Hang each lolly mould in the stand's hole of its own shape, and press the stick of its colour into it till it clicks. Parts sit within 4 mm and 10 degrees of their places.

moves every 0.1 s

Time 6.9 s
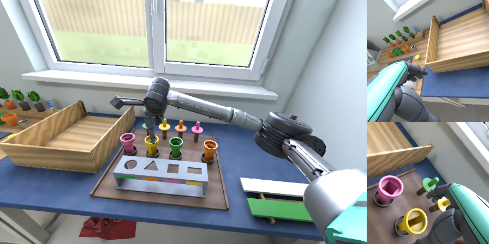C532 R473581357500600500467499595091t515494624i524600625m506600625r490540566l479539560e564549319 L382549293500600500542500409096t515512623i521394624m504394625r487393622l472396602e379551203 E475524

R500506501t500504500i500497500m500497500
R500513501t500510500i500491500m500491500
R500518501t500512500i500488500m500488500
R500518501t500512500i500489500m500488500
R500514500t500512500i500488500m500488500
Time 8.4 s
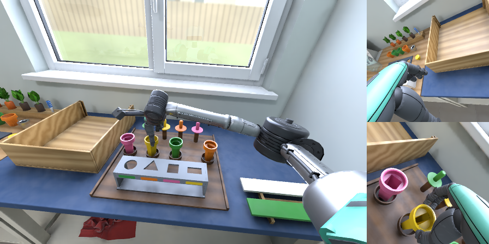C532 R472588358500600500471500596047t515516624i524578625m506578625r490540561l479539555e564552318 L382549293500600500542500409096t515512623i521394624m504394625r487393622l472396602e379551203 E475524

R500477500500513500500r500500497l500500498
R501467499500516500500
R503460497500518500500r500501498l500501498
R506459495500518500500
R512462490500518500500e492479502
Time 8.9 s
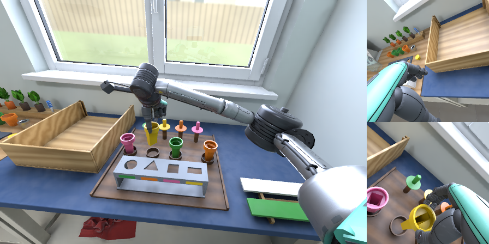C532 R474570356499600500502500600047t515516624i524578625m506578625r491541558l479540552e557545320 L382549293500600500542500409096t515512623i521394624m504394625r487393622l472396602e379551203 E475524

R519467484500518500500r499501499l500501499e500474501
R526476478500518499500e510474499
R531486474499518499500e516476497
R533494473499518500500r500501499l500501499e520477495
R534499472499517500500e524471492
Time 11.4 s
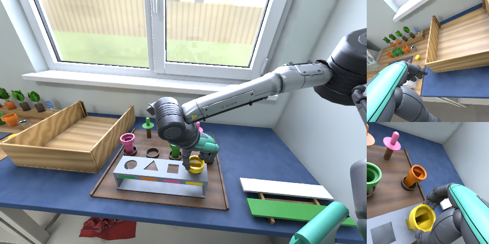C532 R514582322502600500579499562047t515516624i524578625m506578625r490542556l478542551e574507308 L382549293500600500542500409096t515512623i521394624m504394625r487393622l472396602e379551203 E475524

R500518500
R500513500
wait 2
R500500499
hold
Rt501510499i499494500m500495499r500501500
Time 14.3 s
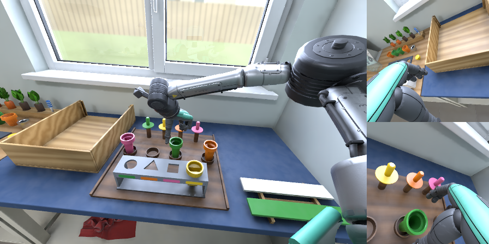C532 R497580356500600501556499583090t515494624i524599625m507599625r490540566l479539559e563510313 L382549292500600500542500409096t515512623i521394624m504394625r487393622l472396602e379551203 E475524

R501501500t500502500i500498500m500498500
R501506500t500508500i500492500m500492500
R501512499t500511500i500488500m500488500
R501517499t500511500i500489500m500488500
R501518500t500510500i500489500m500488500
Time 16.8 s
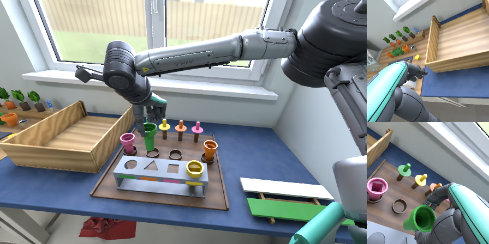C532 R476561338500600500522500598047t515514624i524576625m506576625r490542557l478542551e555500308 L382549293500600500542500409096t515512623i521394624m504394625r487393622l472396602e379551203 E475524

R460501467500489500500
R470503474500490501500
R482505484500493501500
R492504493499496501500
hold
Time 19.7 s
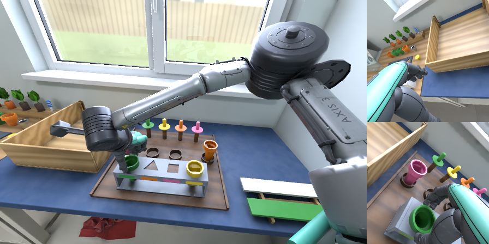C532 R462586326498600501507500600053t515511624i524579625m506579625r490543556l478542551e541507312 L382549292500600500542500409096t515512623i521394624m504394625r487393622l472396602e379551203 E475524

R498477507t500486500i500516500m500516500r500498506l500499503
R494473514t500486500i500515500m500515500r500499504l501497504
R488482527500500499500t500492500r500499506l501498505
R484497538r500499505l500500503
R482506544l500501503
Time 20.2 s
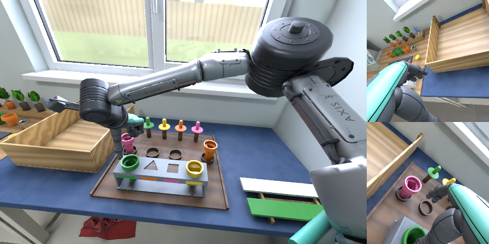C532 R457577337499600500507500600090t515494625i524599626m506599625r490541564l479539558e540507311 L382549293500600500542500409096t515512623i521394624m504394625r487393622l472396602e379551203 E475524

R482507544500500500500l500500502e482512502
R483507542
R484506538501500500500
R488506528
R492504518501500500500
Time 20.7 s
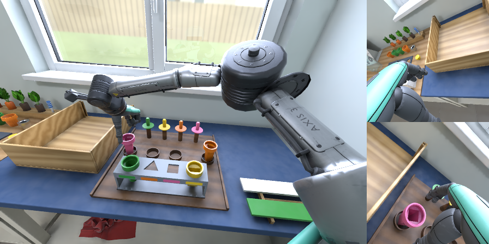C532 R449580357500600500507500600090t515494625i524599626m506599625r490540566l478539559e530515312 L382549293500600500542500409096t515512623i521394624m504394625r487393622l472396602e379551203 E475524

R496502509
R499500503
hold
hold
R500506500t500502500i500498500m500497500
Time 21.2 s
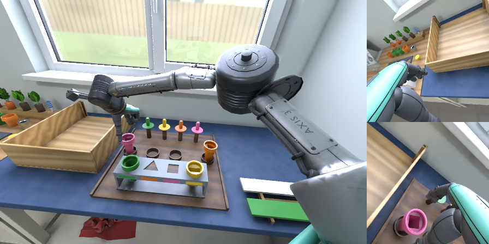C532 R448581359500600500507500600090t515494625i524599626m506599625r490540566l478539559e528516312 L382549293500600500542500409096t515512623i521394624m504394625r487393622l472396602e379551203 E475524

R500513500t500507500i500492500m500492500
R500517500t500511500i500489500m500488500
R500517500t500510500i500489500m500488500
R500514500t500510500i500489500m500488500
R500509500t500510500i500489500m500488500
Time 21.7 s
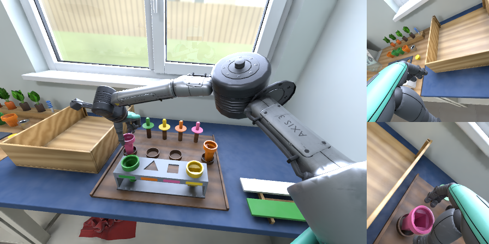C532 R448588360500600500507500600066t515505625i524587626m506586625r490540566l478539559e527519313 L382549293500600500542500409096t515512623i521394624m504394625r487393622l472396602e379551203 E475524

R500504499t500509500i500489500m500488500
Rt500509500i500495500m500495500
R500500500t500497500i500494500m501500500
Rt501504499i499498499m500498499
Rt501509499i499495499m500494498r500500497l501500498
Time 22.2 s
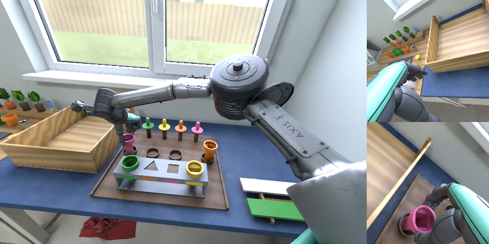C532 R448590360500600501507499600050t515511625i524576626m506576625r490540566l478539559e527520313 L382549293500600500542500409096t515512623i521394624m504394625r487393622l472396602e379551203 E475524

Rt501516498i499495499m500493498
R500498500r500500497l501501497
R500492500500502500500t501516498i500492499m500492498r500500497l501500497
R500483499500503500500t501515498m500491498r500500497
R501470499500504500500r500500497l500500498
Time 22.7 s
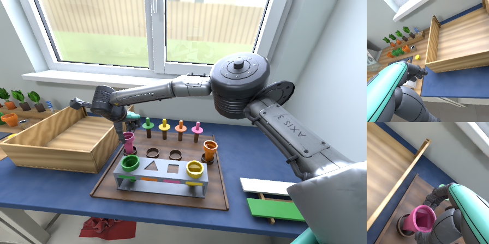C532 R448588360500600500509500600047t515514624i524576625m506575625r490540562l479540556e527519312 L382549293500600500542500409096t515512623i521394624m504394625r487393622l472396602e379551203 E475524

R503458498500505500500i499492499r500500497l500500498
R508452494500506500500
R515454489500506500500r500501498l500501498
R525464482500506500500
R533475475500506500500
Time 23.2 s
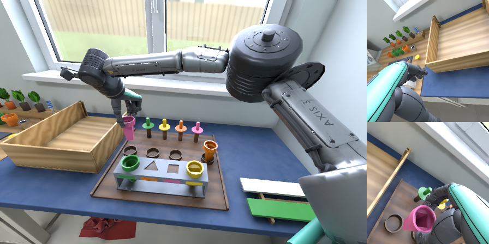C532 R454565355499600501519499598047t515513624i524575625m507575625r491541558l479540553e533508310 L382549293500600500542500409096t515512623i521394624m504394625r487393622l472396602e379551203 E475524

R539487471500506499500r499501499l500501499e536481497
R542496470499506499500e537484496
R543500469499506499500
R542500469499506500500r500501499l500501499
R542501468499506499500
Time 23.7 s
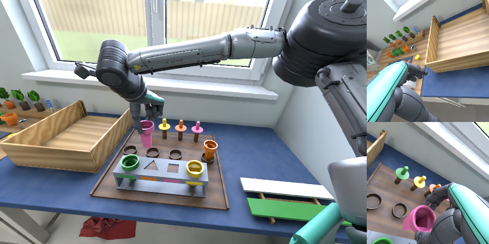C532 R475561339499600501530499595047t515513624i524575625m507575625r490542557l478542552e553500308 L382549292500600500542500409096t515512623i521394624m504394625r487393622l472396602e379551203 E475524

R542501469499506499500
R541501470499505499500
R538502472499505500500
R528504479499505500500e521499494
R517506487500504499500
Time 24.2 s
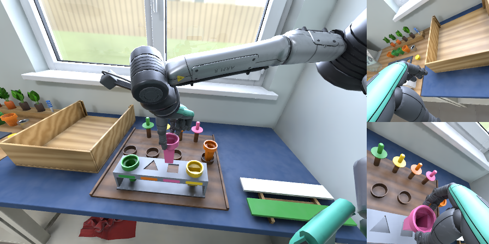C532 R494562326499600501538500592047t515513624i524575625m507575625r490542556l478542551e570499305 L382549292500600500542500409096t515512623i521394624m504394625r487393622l472396602e379551203 E475524

R507505494
R502502498499501499500
R500500500
hold
hold
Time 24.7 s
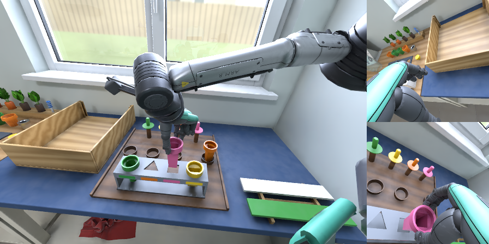C532 R497563323500600500541500591047t515513624i524575625m507575625r490542556l478542551e571500305 L382549293500600500542500409096t515512623i521394624m504394625r487393622l472396602e379551203 E475524

hold
R501509501500500501500
R502519502501500502500
R502524501
R501525500
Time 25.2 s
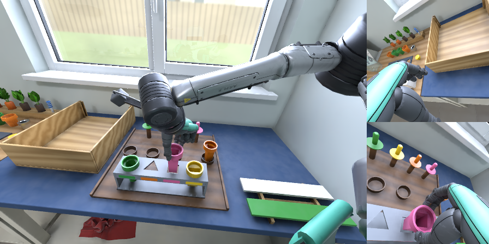C532 R497571324499600501541500591047t515513624i524575625m507575625r490542556l478542551e571502307 L382549293500600500542500409096t515512623i521394624m504394625r487393622l472396602e379551203 E475524

R500526500
R500526500
R500525500e493506505
R500524500e493506505
R500519499e495504504
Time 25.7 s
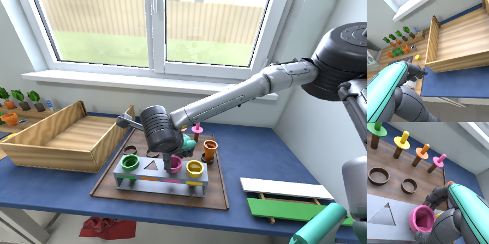C532 R498585324499600501541500591047t515513624i524575625m507575625r490542556l478542551e567506310 L382549292500600500542500409096t515512623i521394624m504394625r487393622l472396602e379551203 E475524

R500512499
R500506499
hold
R500500500
hold
Rt500511499i499494499m500494499r500501500
Rt500504500i500498500m500498500
R500499500t500499500i500501500m500501500r500499500
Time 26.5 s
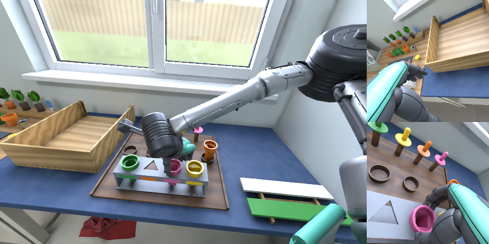C532 R497587324499600501541499591047t515513624i524575625m507575625r490542556l478542551e566507311 L382549293500600500542500409096t515512623i521394624m504394625r487393622l472396602e379551203 E475524

Rt500499500i500502500m500501500r500499500
Rt500499500i500502500m500502500
Rt500498500i500502500m500502500
R500498500t500495500i500507500m500507500r500500501l500499501
R501491500t500490500i500512500m500512500r500498503
R502483501t500487500i500516500m500516500r500499506l500499504
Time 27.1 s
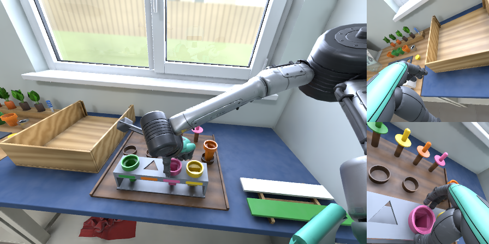C532 R497586324499600501541499591058t515508624i524581626m507581625r490542557l478542551e567506310 L382549292500600500542500409096t515512623i521394624m504394625r487393622l472396602e379551203 E475524

R510476508500497500500t500486500i499513500m500516500r500499504l501498506
R521474518500494500500t500492500i499510500m500511500r500500503
R533485527500492500500r500500502l500500503
R539499533500490499500r500500502l500500502
R541506535500489499500r500500502e554542486
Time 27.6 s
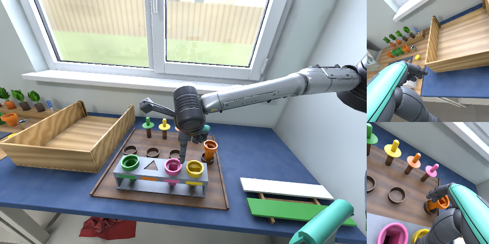C532 R510577335499600501530500595091t515494625i523599626m507599625r490540563l478540558e587511304 L382549293500600500542500409096t515512623i521394624m504394625r487393622l472396602e379551203 E475524

R542506536500489499500r500500502e551548482
R542507536500489499500r500500502l501500501e543544478
R539506533501489499500r500500502e535536476
R530504525501491499500l500499501
R520503516501493499500
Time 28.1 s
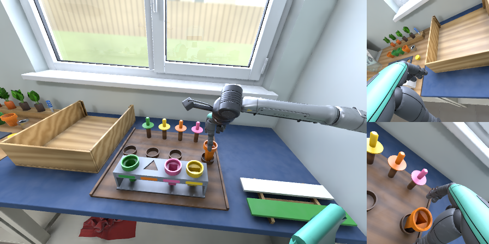C532 R530580352500600500511500599091t515494625i523599626m507599625r490540566l479539559e607531294 L382549292500600500542500409096t515512623i521394624m504394625r487393622l472396602e379551203 E475524

R509501508501496500500
hold
R500499500500500500500
hold
hold
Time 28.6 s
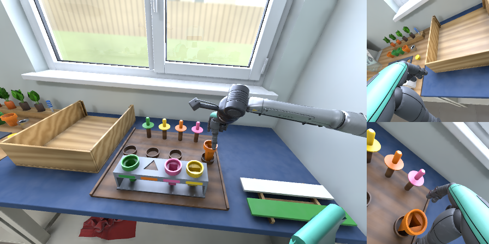C532 R533580354500600500507500600091t515494625i523599626m507599625r490540566l478539560e609533292 L382549292500600500542500409096t515512623i521394624m504394625r487393622l472396602e379551203 E475524

R500506500t500502500i500498500m500498500
R500513500t500507500i500493500m500492500
R500517500t500511500i500489500m500488500
R500518499t500510500i500490500m500488500
R500514499t500510500i500490500m500488500
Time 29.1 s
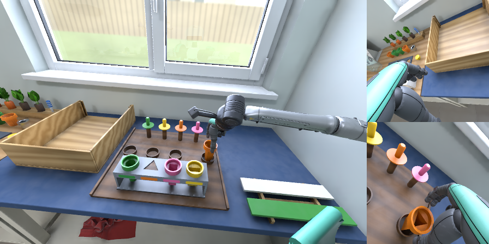C532 R533587354500600500507500600070t515504625i523589626m507588625r490540566l478539560e609534292 L382549292500600500542500409096t515512623i521394624m504394625r487393622l472396602e379551203 E475524

R500510500t500510500i500490500m500488500
Rt500509500i500490500m500488500
Rt500509500i500490500m500495500
Rt500497500i500495500m500500499
Rt500501499i500499499m500497499
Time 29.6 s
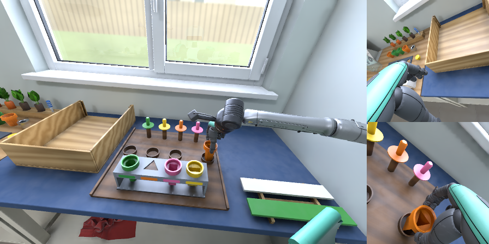C532 R532589354500600500507500600051t515511625i523576626m507577625r490540566l478539560e609535292 L382549292500600500542500409096t515512623i521394624m504394625r487393622l472396602e379551203 E475524

Rt501507499i500498499m500494499r500500498l501501498
Rt501515498i500496499m499492499r500500497
R500499500t501515498i500495499l501501497
R500493499500502500500t501516498i499492499m500491498r500500497
R500484499500505500500m500490497r500500497l500500498
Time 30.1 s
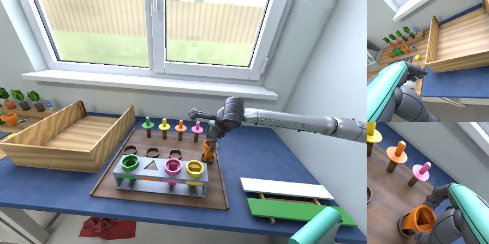C532 R533588354500600500508500600047t515513624i524575625m506576625r490540563l479540557e609534292 L382549292500600500542500409096t515512623i521394624m504394625r487393622l472396602e379551203 E475524

R499470500500508500500r500500497l500500498
R498458499500510500500r500500497l500500498
R492453496500510500500
R484455491500510499500m500491498r500501497l500501498
R473464485500510499500
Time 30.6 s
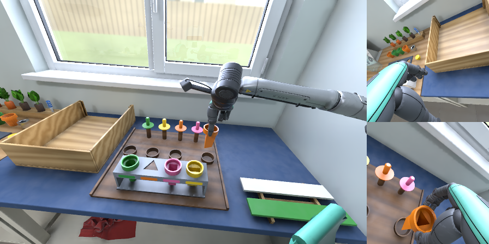C532 R529568352500600501525499597047t515513624i523575625m506575625r491540559l479540554e603527297 L382549292500600500542500409096t515512623i521394624m504394625r487393622l472396602e379551203 E475524

R464475481499510500500e466468520
R458487477499510500500t500515498r499501498l500501498e460468520
R456495476500510500500e455473520
R455500475500510500500e453479519
R455500476500510500500r500502499e450479515
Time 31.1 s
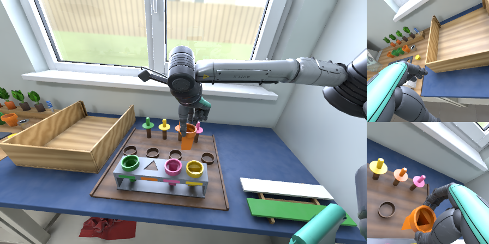C532 R505562339500600501545499590047t515513624i523575625m506575625r490542556l478542551e582512307 L382549293500600500542500409096t515512623i521394624m504394625r487393622l472396602e379551203 E475524

R455500475499510500500e446471506
R455500475499510500500e444466497
R457499476500510500500e445473494
R460500478500510501500e449479491
R471503484500508501500e461486492
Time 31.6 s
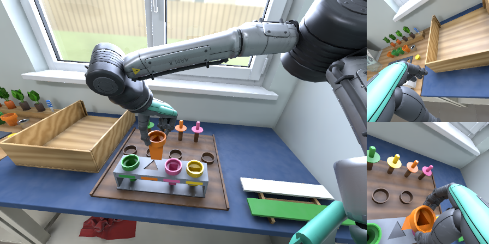C532 R483562327500600500561499580047t515513624i523575625m506575625r490543556l478542551e553498307 L382549292500600500542500409096t515512623i521394624m504394625r487393622l472396602e379551203 E475524

R483505491500506500500
R493504496500504501500
hold
hold
hold
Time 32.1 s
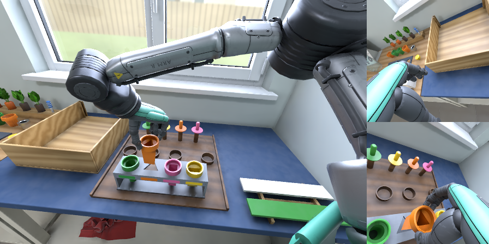C532 R479564325500600500564500577047t515513624i523575625m506575625r490543556l478542551e546497306 L382549293500600500542500409096t515512623i521394624m504394625r487393622l472396602e379551203 E475524

R500508500499499497500
R499517501498498495500
R499524501
R500526501
R501526500
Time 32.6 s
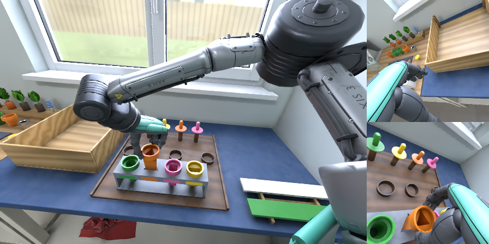C532 R479574325504600499563498578047t515513624i523575625m506575625r490543556l478542551e543500308 L382549293500600500542500409096t515512623i521394624m504394625r487393622l472396602e379551203 E475524

R501525499
R500525499
R500524500
R500519500
R500512500
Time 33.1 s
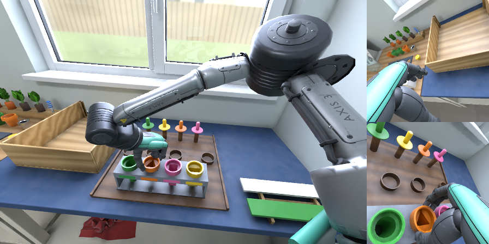C532 R479586325504600499563498578047t515513624i523575625m506575625r490543556l478542551e540506311 L382549293500600500542500409096t515512623i521394624m504394625r487393622l472396602e379551203 E475524

R500506499
hold
hold
hold
R500499500t499511499i500495499m500493498
R500498500t500504500i500498500m500497500
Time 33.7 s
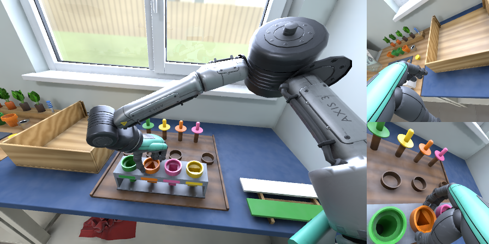C532 R479587325504600499563498578047t515513624i524574625m506575625r490543556l478542551e540506311 L382549293500600500542500409096t515512623i521394624m504394625r487393622l472396602e379551203 E475524

Rt500499500i500501500m500501500
Ri500502500
Rt500499500i500502500m500502500
R501498500t500498500i500502500m500502500
R501493500t500495500i500507500m500507500r500499501l500499501
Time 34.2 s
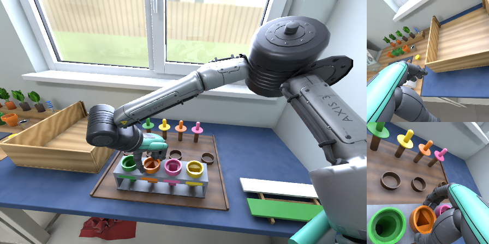C532 R480586325504600499563498578053t515510624i524577625m506578626r490543556l478542551e540506311 L382549293500600500542500409096t515512623i521394624m504394625r487393622l472396602e379551203 E475524

R500485502i500508500m500508500r500499502l500500503e502491495
R500476509t500498500r500498506l500499504
R501471519t500501500r500499504l501497504
R502479533500501500500r500497504l501498504
R503492544500501501500r500498504l501499504
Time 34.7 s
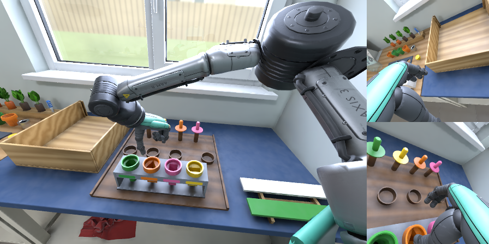C532 R480575336504600499564499577062t515508624i524585625m507585626r490540562l479539557e543502309 L382549293500600500542500409096t515512623i521394624m504394625r487393622l472396602e379551203 E475524

R503500550501501501500
R503501551501501501500
R503501551501501501500r500501501l500500501
R503500550r500501501
R503501550501501501500r500501501
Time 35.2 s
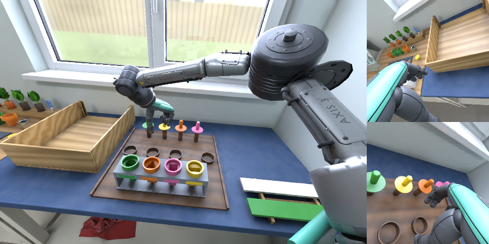C532 R481575363502600499565500576062t515508624i524585625m507585626r490540565l479539560e542508312 L382549292500600500542500409096t515512623i521394624m504394625r487393622l472396602e379551203 E475524

R503501551r500501501
R502501549501501501500
R502501545502501501500
R501501534
R501501522501500501500
